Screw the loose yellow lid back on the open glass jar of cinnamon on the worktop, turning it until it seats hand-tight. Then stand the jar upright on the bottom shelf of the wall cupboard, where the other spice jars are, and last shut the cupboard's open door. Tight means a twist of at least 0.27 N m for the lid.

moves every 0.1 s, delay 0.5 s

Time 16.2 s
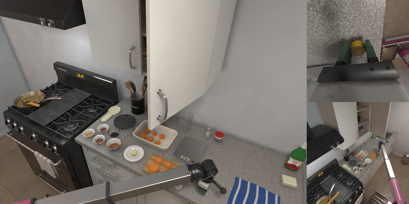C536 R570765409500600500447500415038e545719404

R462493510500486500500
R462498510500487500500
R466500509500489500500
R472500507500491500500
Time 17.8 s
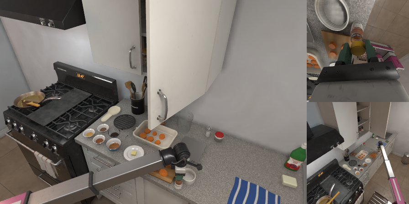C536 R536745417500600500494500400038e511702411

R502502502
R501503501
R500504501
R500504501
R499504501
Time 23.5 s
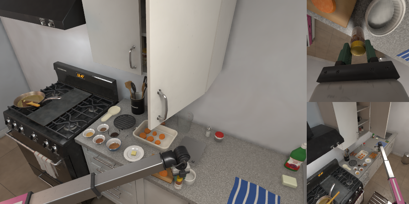C536 R537753419500600500598500521038e513709413

hold
hold
R499498501
R499498501500500500510
hold
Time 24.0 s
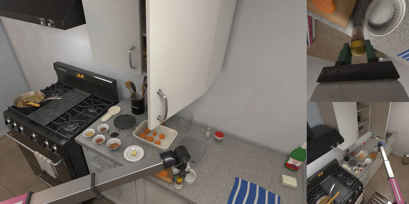C536 R537753419500600500598500521038e513709413

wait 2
R500498500
R500493499
R500489499
R500487499
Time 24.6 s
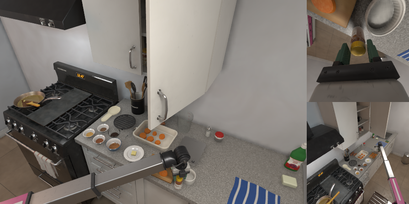C536 R537753419500600500598500521048e512709413

R500488499
R500492499
hold
hold
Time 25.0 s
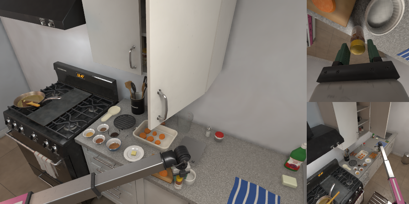C536 R537751418500600500598500521048e513708412

hold
R499498501500500500476
hold
hold
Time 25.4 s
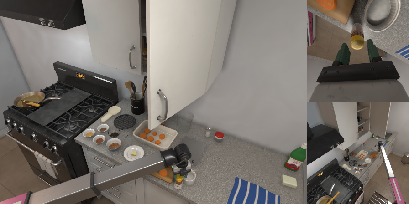C536 R537748417500600500598500521048e513704412

hold
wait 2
R499500501
R499502501
R499504501
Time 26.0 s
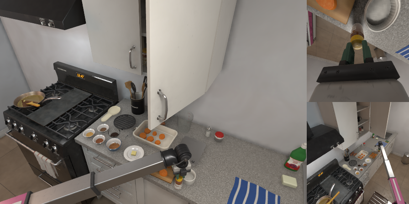C536 R537748417500600500598500521024e513704412

R499504501
R499504501
R499498501
hold
hold
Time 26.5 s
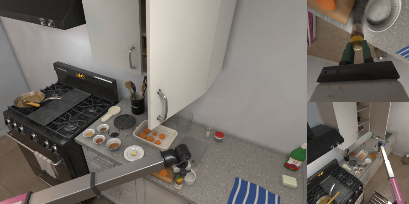C536 R537749417500600500598500521024e513705412

hold
hold
hold
R499507501
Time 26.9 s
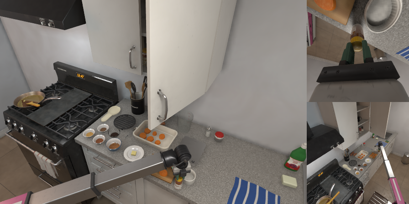C536 R537749418500600500598500521024e513706412

R499514501
R500515501
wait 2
R500518500500503500500
R500520500500507500500
R500520501500511501500
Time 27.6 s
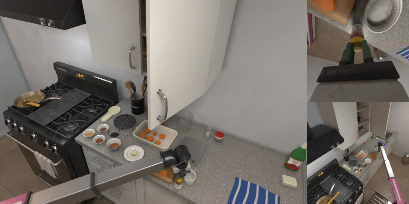C536 R537750418500600500598500521024e513707412

R500520501500515501500
R500520501500517500500
R500520501499517500500
R500520501499517501500
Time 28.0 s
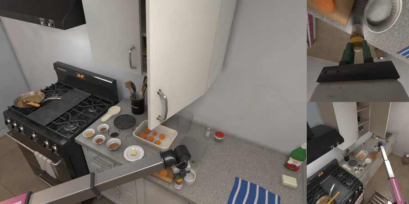C536 R537750418501600501598499518024e513707411

R500520500500516501500
R501520500500511500500
hold
hold
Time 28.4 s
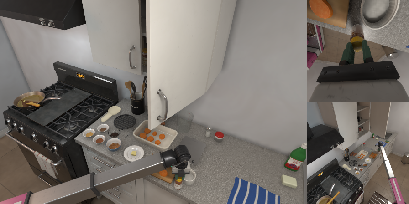C536 R537750418501600500600499497024e513707411

R501521501500503500500
R501521501500505500500
R501521501500507500500
R501521500500510500500
